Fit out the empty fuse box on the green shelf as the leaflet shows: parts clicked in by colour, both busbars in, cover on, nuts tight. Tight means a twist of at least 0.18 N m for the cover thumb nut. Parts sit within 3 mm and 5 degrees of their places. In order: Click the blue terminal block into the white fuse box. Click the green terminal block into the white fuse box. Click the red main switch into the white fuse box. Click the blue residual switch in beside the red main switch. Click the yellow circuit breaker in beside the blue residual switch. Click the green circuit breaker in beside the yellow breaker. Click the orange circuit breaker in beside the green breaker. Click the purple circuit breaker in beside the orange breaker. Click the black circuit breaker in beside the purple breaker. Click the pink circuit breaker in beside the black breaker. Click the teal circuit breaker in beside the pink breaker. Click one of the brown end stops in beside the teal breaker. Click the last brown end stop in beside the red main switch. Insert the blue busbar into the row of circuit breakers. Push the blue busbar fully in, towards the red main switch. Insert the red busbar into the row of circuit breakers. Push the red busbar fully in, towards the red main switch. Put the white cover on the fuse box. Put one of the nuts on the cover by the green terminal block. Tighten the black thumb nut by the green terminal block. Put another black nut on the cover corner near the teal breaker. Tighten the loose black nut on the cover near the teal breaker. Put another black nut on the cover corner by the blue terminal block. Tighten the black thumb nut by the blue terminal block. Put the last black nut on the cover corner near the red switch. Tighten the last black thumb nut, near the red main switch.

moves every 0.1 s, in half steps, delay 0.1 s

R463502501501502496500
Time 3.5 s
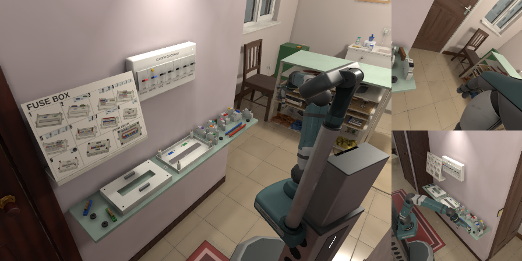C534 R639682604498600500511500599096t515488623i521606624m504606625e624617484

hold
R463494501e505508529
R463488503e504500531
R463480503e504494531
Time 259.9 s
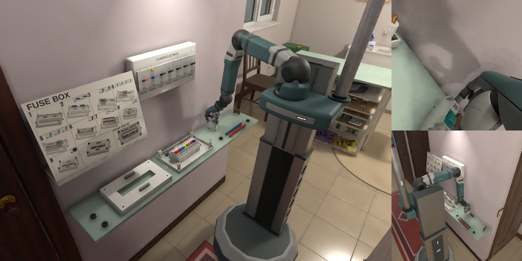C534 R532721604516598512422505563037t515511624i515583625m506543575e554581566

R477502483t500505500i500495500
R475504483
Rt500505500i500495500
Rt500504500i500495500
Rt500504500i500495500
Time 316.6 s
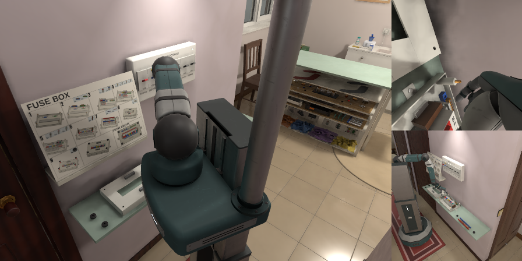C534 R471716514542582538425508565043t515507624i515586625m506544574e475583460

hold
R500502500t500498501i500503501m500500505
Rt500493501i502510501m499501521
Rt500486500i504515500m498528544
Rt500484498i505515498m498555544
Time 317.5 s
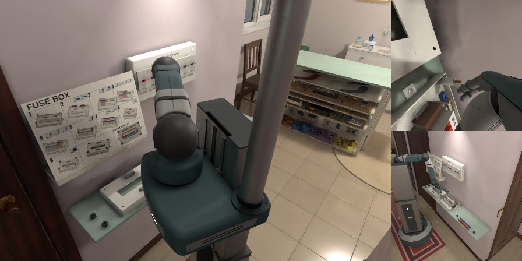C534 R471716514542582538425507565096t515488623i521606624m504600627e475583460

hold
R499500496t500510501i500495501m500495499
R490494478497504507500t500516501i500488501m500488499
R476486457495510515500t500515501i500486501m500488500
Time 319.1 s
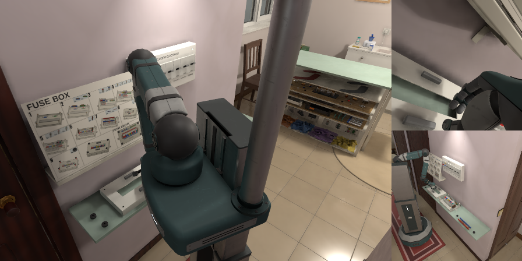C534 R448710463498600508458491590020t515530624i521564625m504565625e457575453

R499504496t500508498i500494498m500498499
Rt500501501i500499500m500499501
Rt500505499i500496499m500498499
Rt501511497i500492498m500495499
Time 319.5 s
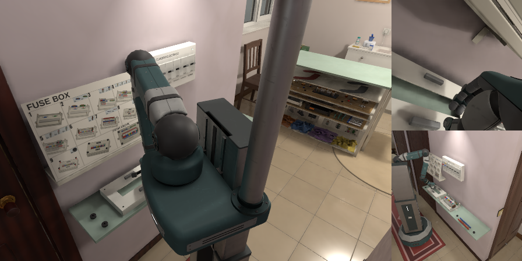C534 R447710462496600508459491591015t515532624i521562625m504564625e455576453

Rt500498501i500502501m500500501 B500500508
Rm500501501 B500500523
R498502500 B500500540
Ri500502500 B500500554
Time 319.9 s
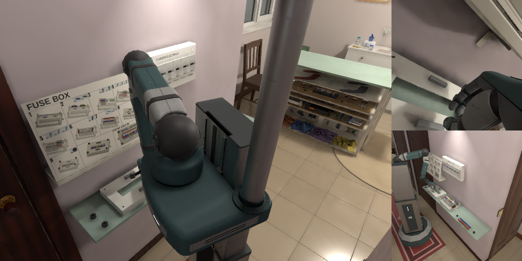C534 R444710460496600508455491589015t515532624i521562625m504563625e453576452

B500500564
R500502500 B500500570
B500500571
B500500569
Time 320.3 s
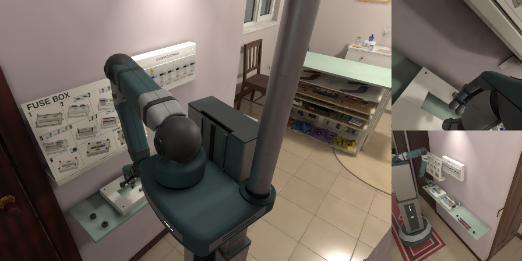C534 R430710447494600507439491579018t515531625i521563625m504563625e442576441

B500500561
B500500549
B500500535
B500500519
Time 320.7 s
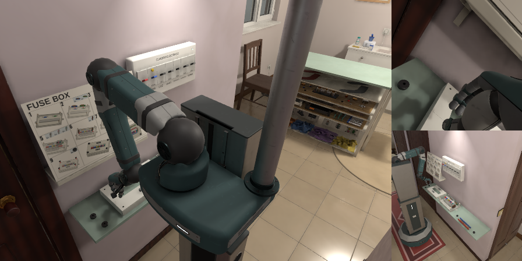C534 R421710434493600506427491567018t515531625i521563625m504563625e432576429

B499500506
R502502500 B495500499
B490500498
R502502502 B484500499
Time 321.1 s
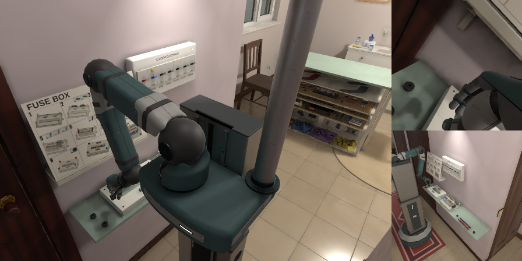C534 R421710433493600506425491566018t515531625i521563625m504563625e431576428

B478500500
B473500500
B469500500
B464500500
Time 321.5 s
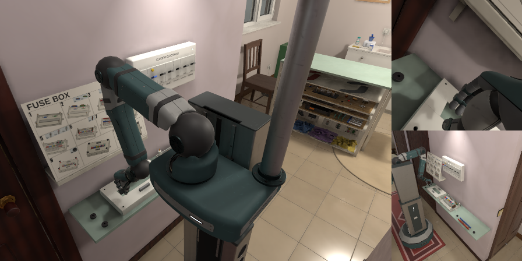C534 R427710441493600506425491566018t515531625i521563625m504563625e437576434

B459500500
B455500500
B451500500
B446500500
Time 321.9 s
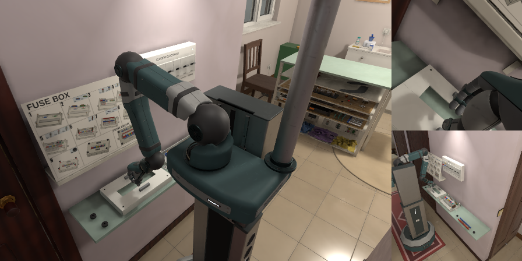C534 R439710454493600506425491566018t515531625i521563625m504563625e448576447

B442500500
B440500501
B436500501
B434500500
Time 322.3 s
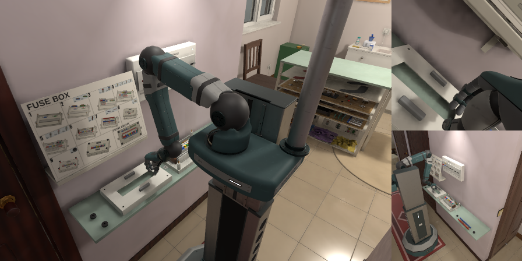C534 R455710472493600506425491566018t515531625i521563625m504563625e464576465

B430500500
B429500500
B427500500
R498502498 B425500500
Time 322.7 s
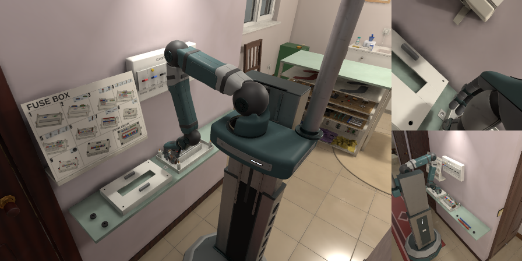C534 R476710495493600506425491566018t515531625i521563625m504563625e483576486

B424500500
B424500501
B424500501
B423500501
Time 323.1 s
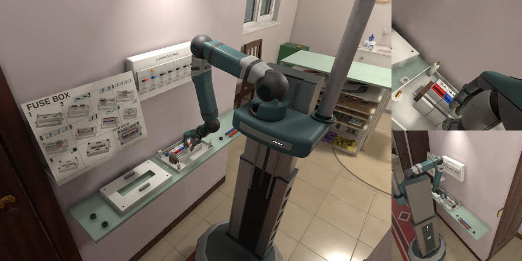C534 R498710520493600506425491565018t515531625i521563625m504563625e505576510

B423500500
B424500500
B427500500
B428500500
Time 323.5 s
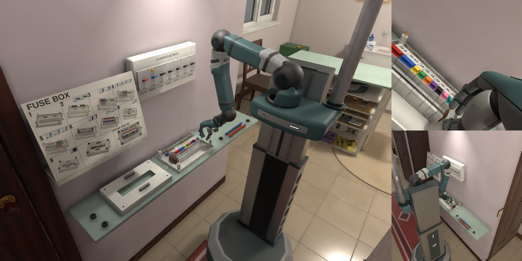C534 R520710545493600505425491565018t515531625i521563625m504563625e527576535

B429500500
B431500500
B434500501
B437500501
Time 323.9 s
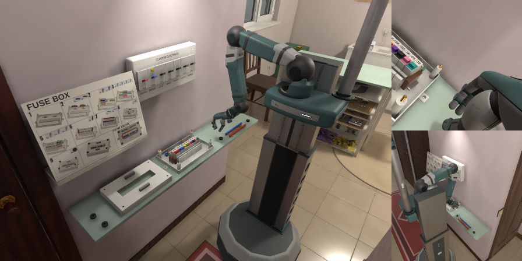C534 R540710567493600505425491565018t515531625i521563625m504563625e546575557

B441500501
B443500500
B446500500
B451500500
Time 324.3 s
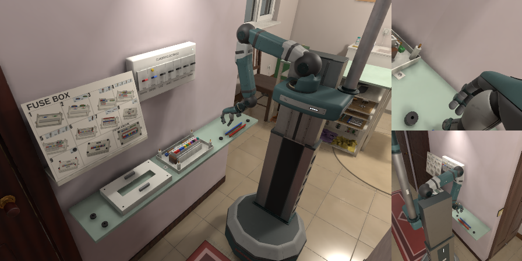C534 R555710584493600506425491566018t515531625i521563625m504563625e563575576

B456500500
B461500500
B465500500
B470500500
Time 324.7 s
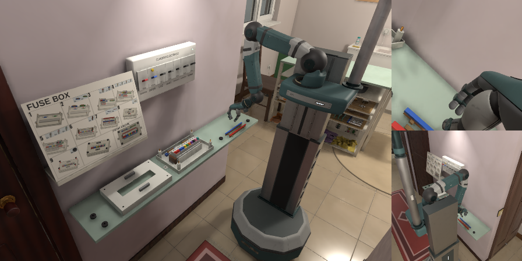C534 R566710597493600506425491566018t515531625i521563625m504563625e576575590

B475500500
B480500500
B485500500
B491500500
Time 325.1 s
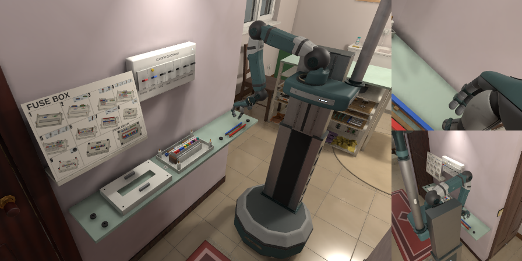C534 R573710605493600506425491566018t515531625i521563625m504563625e583575599

hold
hold
hold
hold
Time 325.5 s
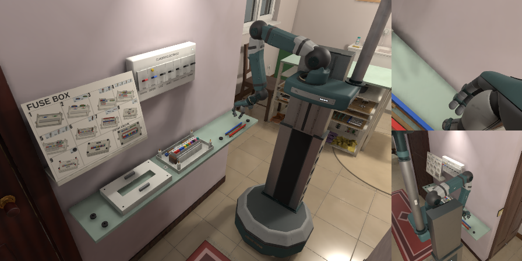C534 R573710606493600506425491566018t515531625i521563625m504563625e585575601

R500528502
R498552502
R498542500
hold
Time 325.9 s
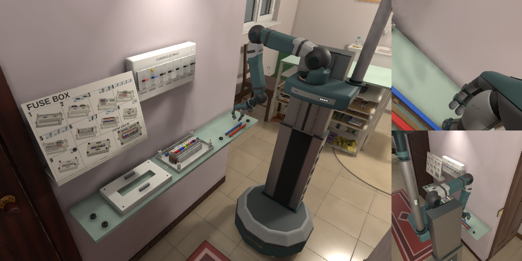C534 R573717606493600506425491566018t515530625i521563625m504563625e584580601

hold
hold
hold
hold
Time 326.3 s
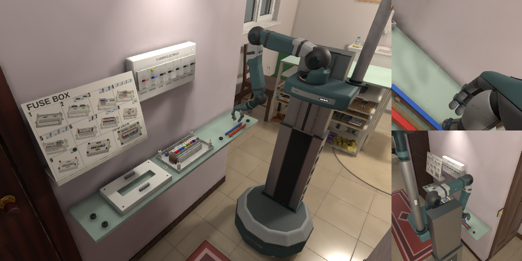C534 R573718606493600506425491566018t515530625i521563625m504563625e584582601

hold
R500498500
hold
hold
hold
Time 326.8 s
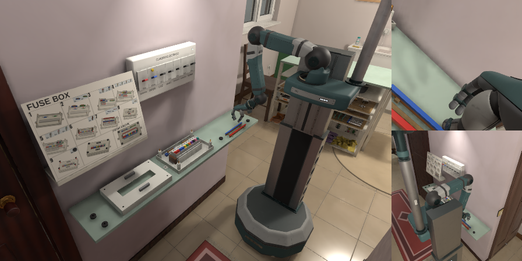C534 R573717606493600506425491566018t515530625i521563625m504563625e584582601

B498500500
B492500500
B489500500
hold
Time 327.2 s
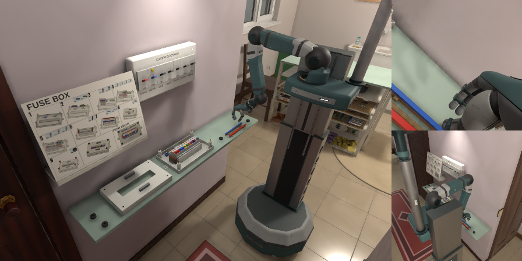C534 R574717607493600506425491566018t515530625i521563625m504563625e585582602

hold
R496500497
hold
hold
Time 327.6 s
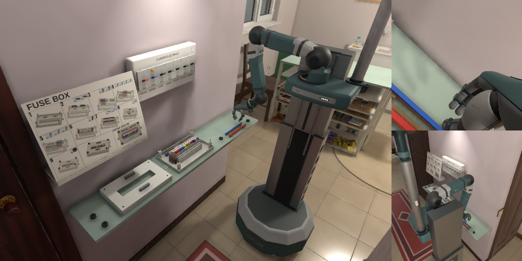C534 R575717608493600506425491566018t515530625i521563625m504563625e586582604

hold
hold
hold
hold
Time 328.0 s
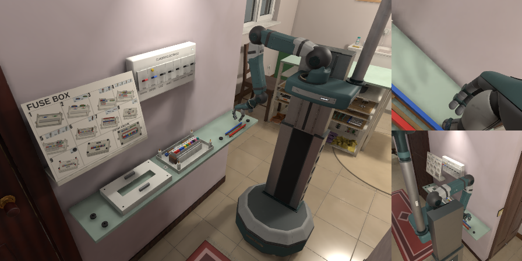C534 R575717608493600506425491566018t515530625i521563625m504563625e586582604

hold
R500524500
R500546500
R500552502
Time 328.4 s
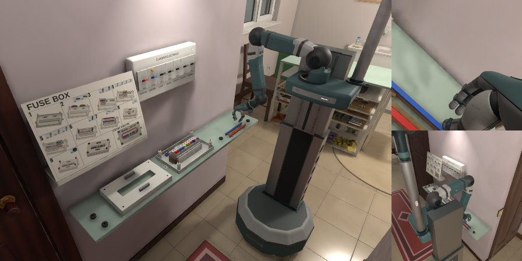C534 R575721608493600506425491566018t515530625i521563625m504563625e586584604

R502546502
R502538500
R500528498
R500516500
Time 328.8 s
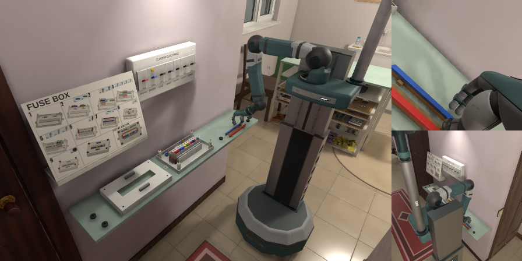C534 R575730609493600506425491566018t515530625i521563625m504563625e585594605

hold
hold
hold
Rt500506500i500496500m500495500
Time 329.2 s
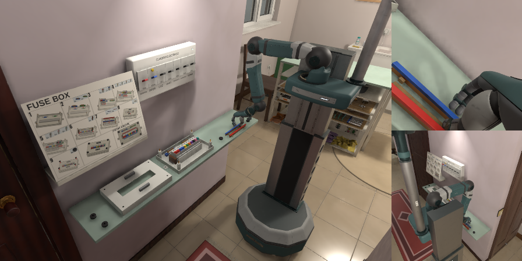C534 R575731609493600506425491566018t515530625i521563625m504563625e585596605

hold
Rt500506500i500495500m500495500
Rt500506500i500495500m500495500
Rt500504500i500495500m500495500
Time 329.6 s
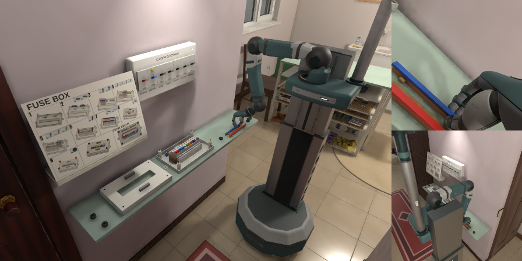C534 R575731609493600506425491566008t515536625i521559625m504558625e585596605

Rt500502499i500499500m500499500
Rt500507498i500498499m500499499
Rt501511496i500495498m500498498
Rt501513496i500493498m500496498
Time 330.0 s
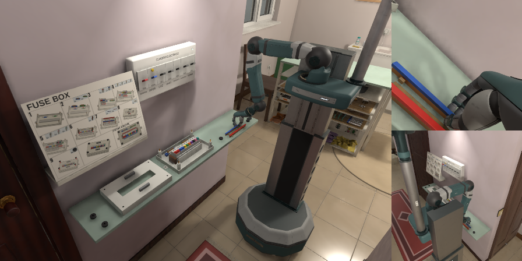C534 R575731609493600506425491566006t515537625i521557626m504558626e585596605

Rt501511496i499493497
R500498500t501511496i499492497m500495498
R500494500
R500482500t501512496i500493498
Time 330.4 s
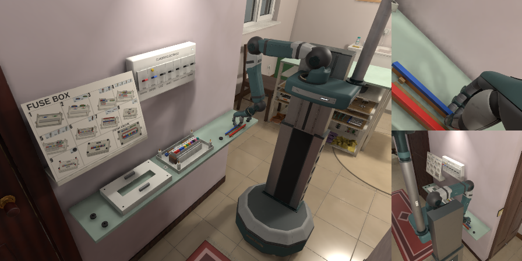C534 R575731609493600506425491566004t515538625i521557625m504557625e585596605

R500466500
R500442502
R497418504
R494408511500500500500
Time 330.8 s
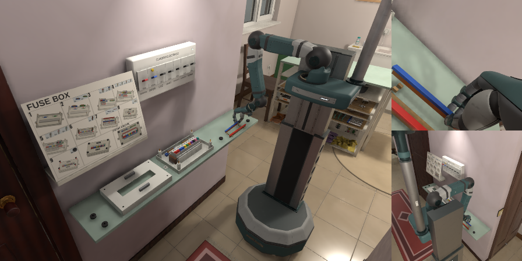C534 R575722609493600506425491566004t515538624i521557626m504557625e585589604

R490408518502500498500
R490430518
R494466509
hold
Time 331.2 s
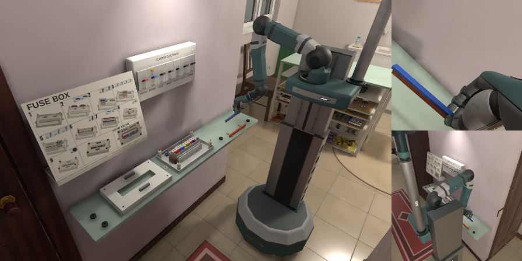C534 R573705612494600507425491566004t515538624i521557626m504557625e589569603

R500500500
hold
B502500500
B510500500
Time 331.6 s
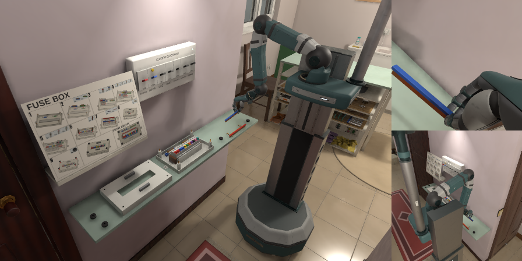C534 R573705612494600507425491566004t515538624i521557626m504557625e589568603

B521500500
B531500500
B541500500
B550500500
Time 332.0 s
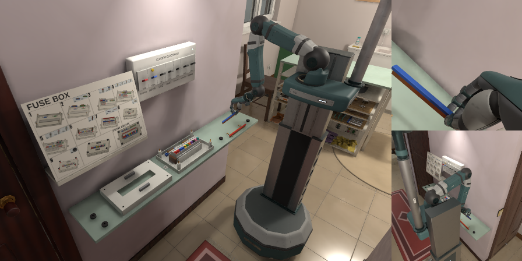C534 R567705605494600507425491566004t515538625i521557626m504557625e584568597

B557500499
B563500499
B567500500
B569500500
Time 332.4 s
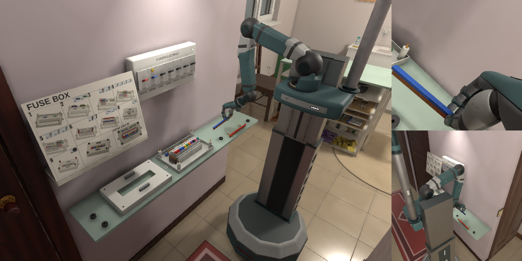C534 R550705586494600507425491566004t515538625i521557626m504557625e569568579

B569500500
B567500500
B564500500
B559500499
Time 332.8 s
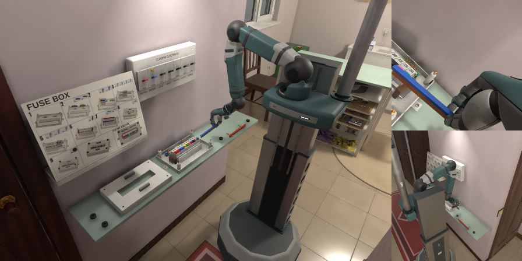C534 R532704566494600507425491565004t515538625i521557626m504557625e549568558

B553500499
B544500500
Rt501511497i499492497 B535500500
B524500500
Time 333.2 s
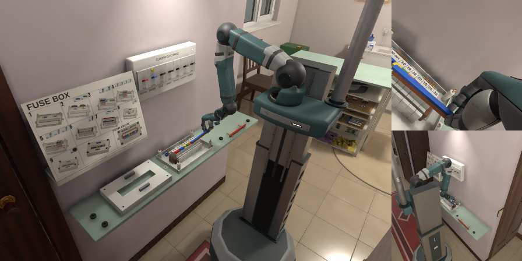C534 R519705551494600507425491565004t515538625i521557626m504557625e534569541

B512500500
hold
hold
hold
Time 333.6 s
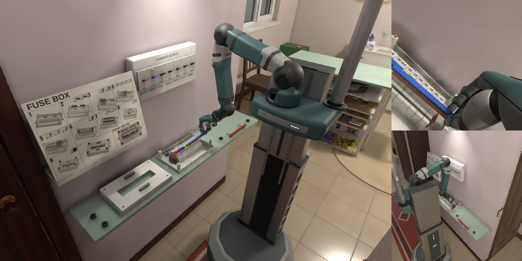C534 R517705548494600507425491565004t515537625i521557625m504557625e530569536

hold
hold
hold
hold
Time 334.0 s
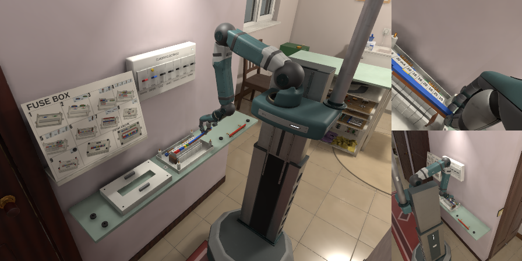C534 R517705548494600507425491565004t515537625i521557625m504557625e530569536

hold
hold
hold
R474520485499502496500
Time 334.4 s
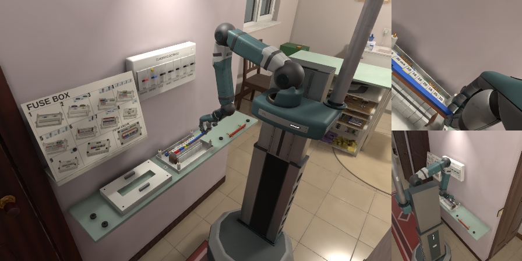C534 R517705548493600507425491565004t515537625i521557625m504557625e530569536

R471538492497502493500
R468540496497500493500
R469532492499500494500
R474518485
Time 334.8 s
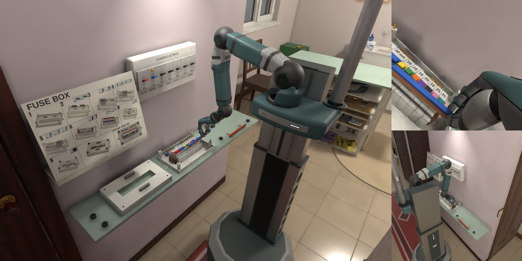C534 R515711551497600504425495565004t515537625i521557625m504557625e530573537

R479508480
R480502478
hold
R478502477
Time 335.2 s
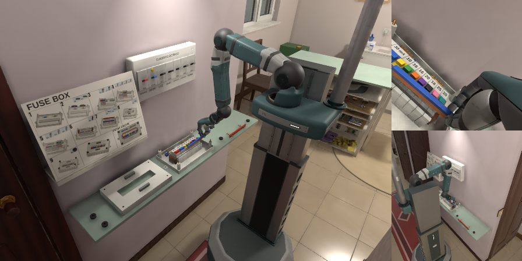C534 R515713552498600504424496565004t515537625i521557625m504557625e530575538

R481512480
R483522482502502498500
R483524482
R481520480
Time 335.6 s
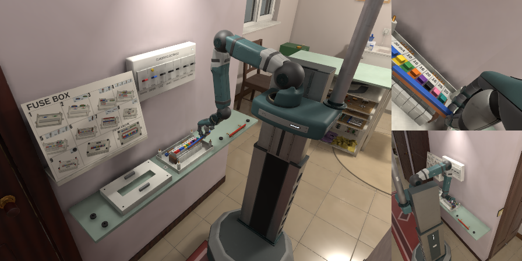C534 R516716553498600505425496566004t515537625i521557625m504557625e530577539

R480512478503500496500
R478508477503498496500
R478506477505496497500
R480504476505496497500
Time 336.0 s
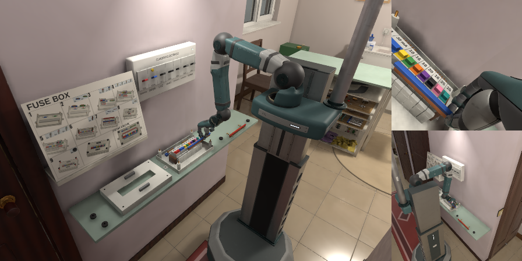C534 R516718553499600505424496564004t515537625i521557625m504557625e530579539

R480502476503496496500
R480502476503498496500
R480502476
R482504476
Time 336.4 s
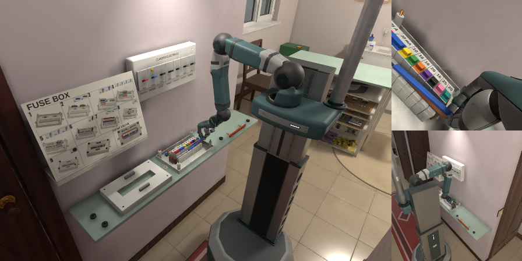C534 R516718553500600507422496562004t515537625i521557625m504556625e529580539

hold
R480504476
R480504476500502500500
R480504476500504500500
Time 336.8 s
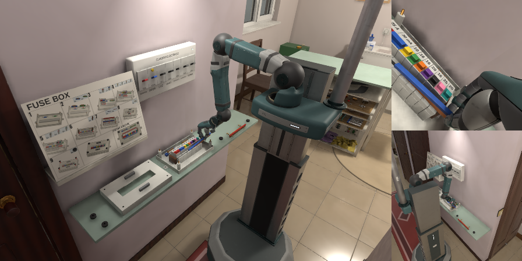C534 R516718553500600507422496562004t515537625i521557625m504556625e529580539

R482504476500504500500t500512496m501497499
R482504476500504500500
R480504478
R478504479500504500500
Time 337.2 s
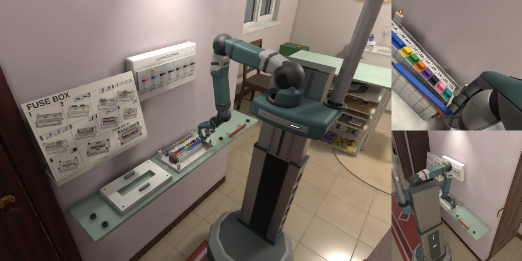C534 R516719552499600506423496564004t515537625i521557625m504557625e529581539

R478504479500504500500
R478504479500504500500
hold
hold
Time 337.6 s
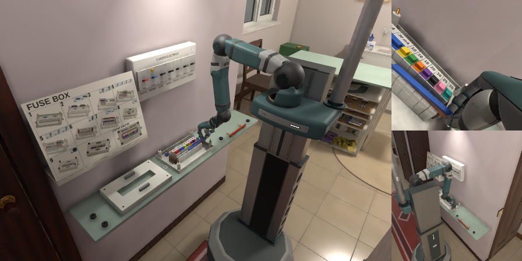C534 R516719553499600505424496565004t515537625i521557625m504557626e529581540

R480502478
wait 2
R480506478500504500500
R480512478500506502500
R480512478
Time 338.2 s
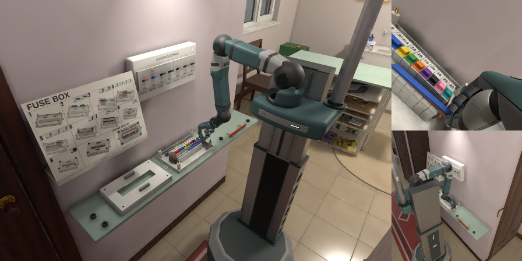C534 R516720553498600504425496566004t515537625i521557625m504557626e529582540

R479510480502502500500
hold
hold
hold
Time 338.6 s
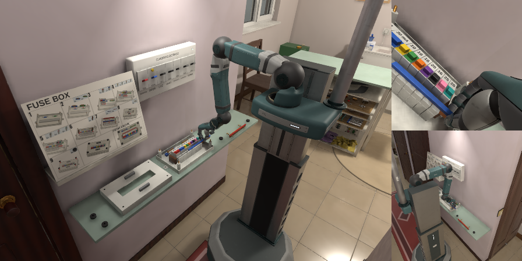C534 R516722553497600505426495567004t515537625i521556625m504557626e529584540

Rt501506498i500496498m500498499
Rt501500500i500499500m500499500
Rt500498500i500502500m500502500
Rt500496500i500504500m500505500
